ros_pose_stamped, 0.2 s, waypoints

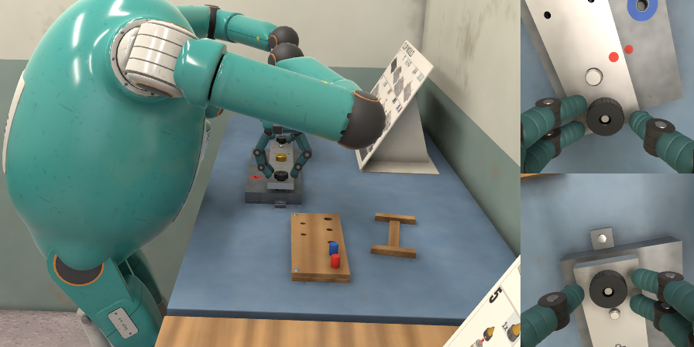R 313 -15 72, -1 2 -100, -93 36 1, 35, tips 0 -27 145, 12 25 147, -12 25 146. L 378 245 71, 1 0 -100, -81 58 0, 34, tips 0 26 145, 12 -24 146, -12 -25 146. Base. Camera -16 -1275 533, 21 92 -34, 98 -21 2
right_pose: {position: {x: 0.3130, y: -0.0154, z: 0.0717}, orientation: {x: -0.564, y: 0.826, z: 0.011, w: 0.003}}
right_gripper: {position: 0.0351}
right_thumb: {thumb_x: 0.0000, thumb_y: -0.0268, thumb_z: 0.1451}
right_index: {index_x: 0.0115, index_y: 0.0252, index_z: 0.1466}
right_middle: {middle_x: -0.0115, middle_y: 0.0255, middle_z: 0.1465}
left_pose: {position: {x: 0.3780, y: 0.2448, z: 0.0713}, orientation: {x: -0.457, y: 0.889, z: 0.000, w: 0.003}}
left_gripper: {position: 0.0337}
left_thumb: {thumb_x: 0.0000, thumb_y: 0.0261, thumb_z: 0.1452}
left_index: {index_x: 0.0115, index_y: -0.0242, index_z: 0.1463}
left_middle: {middle_x: -0.0115, middle_y: -0.0253, middle_z: 0.1463}
base: {forward: 0.0000, left: 0.0000, turn_left: 0.000}

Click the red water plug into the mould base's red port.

right_pose: {position: {x: 0.3116, y: -0.0156, z: 0.0917}, orientation: {x: -0.564, y: 0.826, z: 0.011, w: 0.003}}
right_gripper: {position: 0.0348}
right_thumb: {thumb_x: 0.0000, thumb_y: -0.0271, thumb_z: 0.1450}
right_index: {index_x: 0.0115, index_y: 0.0258, index_z: 0.1466}
right_middle: {middle_x: -0.0115, middle_y: 0.0251, middle_z: 0.1464}
left_pose: {position: {x: 0.3780, y: 0.2448, z: 0.0893}, orientation: {x: -0.457, y: 0.889, z: 0.000, w: 0.003}}
left_gripper: {position: 0.0342}
left_thumb: {thumb_x: 0.0000, thumb_y: 0.0258, thumb_z: 0.1445}
left_index: {index_x: 0.0115, index_y: -0.0246, index_z: 0.1463}
left_middle: {middle_x: -0.0115, middle_y: -0.0252, middle_z: 0.1461}
base: {forward: 0.0000, left: 0.0002, turn_left: 0.000}
